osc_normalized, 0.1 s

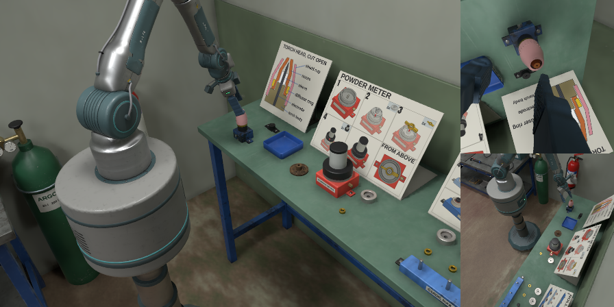R 587 160 191, 45 13 -89, 53 76 38, 58. Camera -317 -992 1006, 48 65 -59, 76 -64 -11

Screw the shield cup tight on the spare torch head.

[-0.015, 0.003, 0.016, -0.116, -0.108, 0.248, -0.28]
